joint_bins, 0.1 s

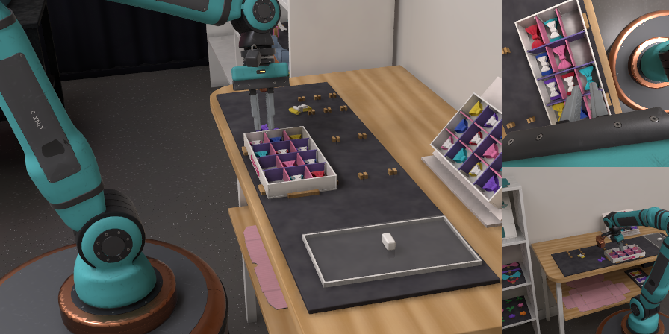R joints -32 -22 132 -20 75 -71, 386 115 88, 11 -31 -94, -95 -33 0, 16. Camera 676 -1183 658, -22 87 -45, 97 22 -5

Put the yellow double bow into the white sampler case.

126 133 124 143 124 147 41
